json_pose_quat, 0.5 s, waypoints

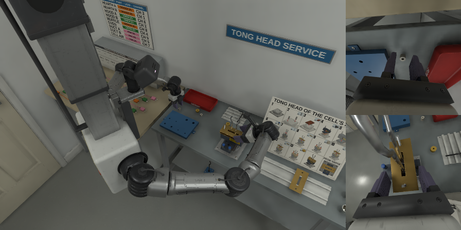R 611 -157 140, -34 68 -65, 90 44 0, 68. L 488 304 38, 2 -9 -100, 98 20 0, 34. Base. Camera -13 -735 1215, 27 62 -74, 87 -48 -8
{"right": {"position": [0.611, -0.157, 0.140], "rotation": [0.359, -0.480, -0.769, -0.221], "gripper": 0.068}, "left": {"position": [0.488, 0.304, 0.038], "rotation": [0.036, 0.633, 0.773, -0.029], "gripper": 0.034}, "base": [0.000, 0.000, 0.000]}

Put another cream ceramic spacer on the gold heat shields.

{"right": {"position": [0.622, -0.180, 0.170], "rotation": [0.357, -0.484, -0.768, -0.222]}, "left": {"position": [0.488, 0.304, 0.039]}}
